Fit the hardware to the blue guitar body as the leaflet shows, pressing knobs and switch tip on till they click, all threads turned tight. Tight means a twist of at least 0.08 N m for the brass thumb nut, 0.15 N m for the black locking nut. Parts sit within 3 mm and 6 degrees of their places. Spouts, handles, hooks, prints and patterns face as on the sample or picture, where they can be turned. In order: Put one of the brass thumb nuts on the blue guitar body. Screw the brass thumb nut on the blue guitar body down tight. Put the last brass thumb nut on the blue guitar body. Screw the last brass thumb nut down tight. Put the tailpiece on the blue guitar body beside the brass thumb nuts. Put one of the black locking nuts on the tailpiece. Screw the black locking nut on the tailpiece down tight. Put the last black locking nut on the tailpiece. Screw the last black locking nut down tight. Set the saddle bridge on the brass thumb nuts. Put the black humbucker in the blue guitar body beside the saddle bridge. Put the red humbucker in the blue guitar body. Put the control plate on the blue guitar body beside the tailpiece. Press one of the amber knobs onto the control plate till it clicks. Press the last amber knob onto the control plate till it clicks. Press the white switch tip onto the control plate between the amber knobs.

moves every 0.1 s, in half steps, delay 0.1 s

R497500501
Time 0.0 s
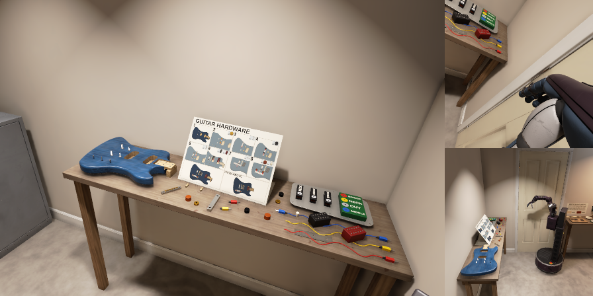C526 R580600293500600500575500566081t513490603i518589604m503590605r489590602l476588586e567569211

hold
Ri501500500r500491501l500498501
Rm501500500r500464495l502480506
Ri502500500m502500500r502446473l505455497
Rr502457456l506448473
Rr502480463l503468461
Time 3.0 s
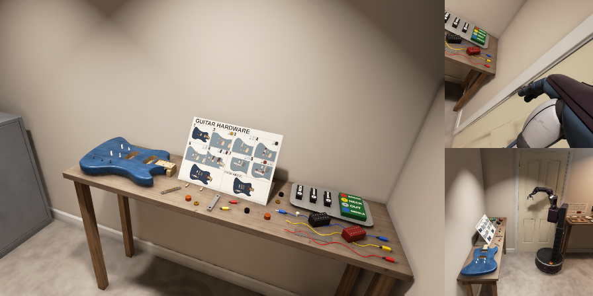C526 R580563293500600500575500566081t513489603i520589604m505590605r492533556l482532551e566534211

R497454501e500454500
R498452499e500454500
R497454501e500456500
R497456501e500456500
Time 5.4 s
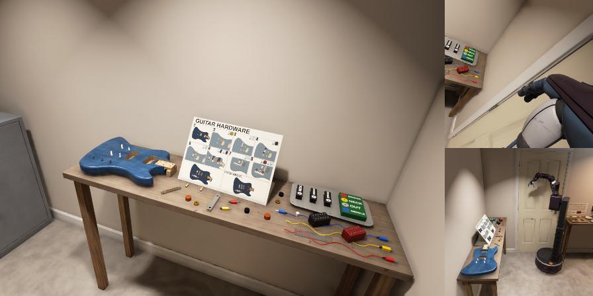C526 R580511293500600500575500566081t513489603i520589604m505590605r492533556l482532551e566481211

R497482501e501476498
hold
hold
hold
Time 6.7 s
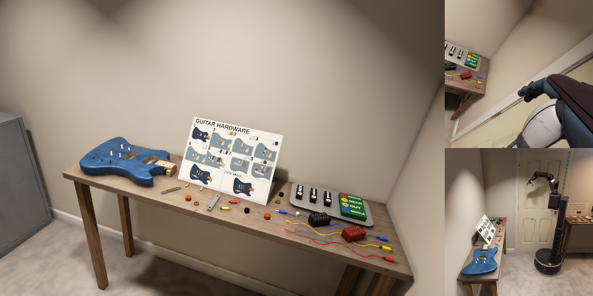C526 R575507304500600500574500568081t513489603i520589604m505590605r492533556l482532551e563476220

B516544513
B517550514
B519555516
B520560517
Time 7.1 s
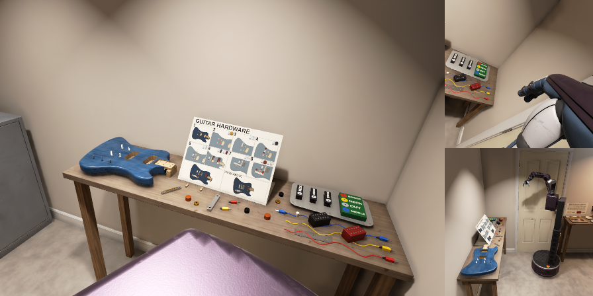C526 R562507329500600500571500571081t513489603i520589604m505590605r492533556l482532551e553476246

B522562518
B522566519
B523568520
B524571521
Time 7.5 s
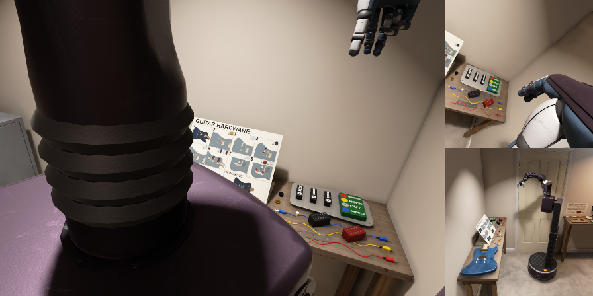C526 R547507355500600500567500574081t513489603i520589604m505590605r492533556l482532551e544476268

B525573521
B525573521
B524573521
B524571521
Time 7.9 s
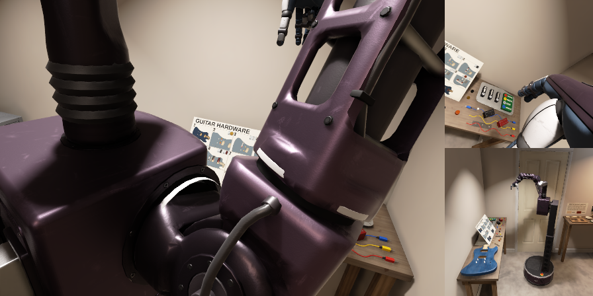C526 R523507391500600500562500578081t513489603i520589604m505590605r492533556l482532551e525476307

B524570521
B524568520
B522566519
B521562518
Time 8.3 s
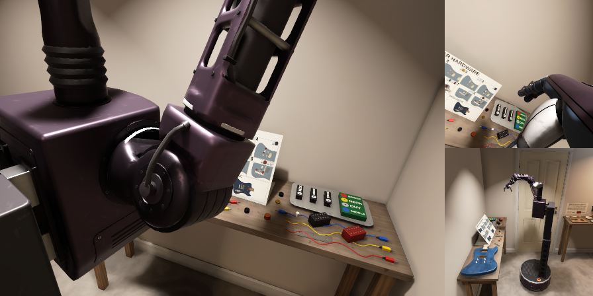C526 R501507420500600500557500582081t513489603i520589604m505590605r492533556l482532551e508476336

B520558517
B519553515
B517549514
B515543513
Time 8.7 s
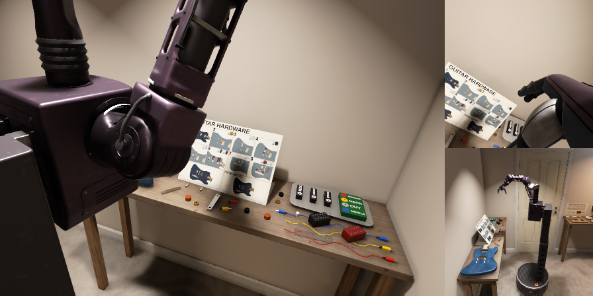C526 R484507440500600500554500584081t513489603i520589604m505590605r492533556l482532551e496476354

B513538511
B511531509
B509525507
B506519506
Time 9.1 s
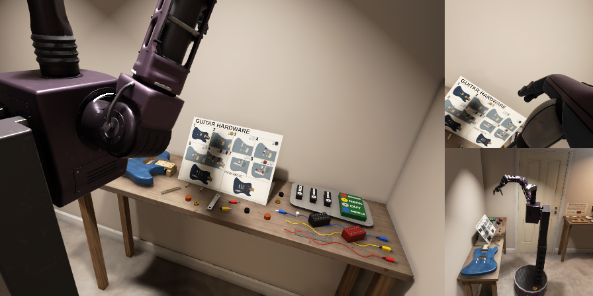C526 R471507454500600500551500586081t513489603i520589604m505590605r492533556l482532551e485476370

B504512503
hold
hold
hold
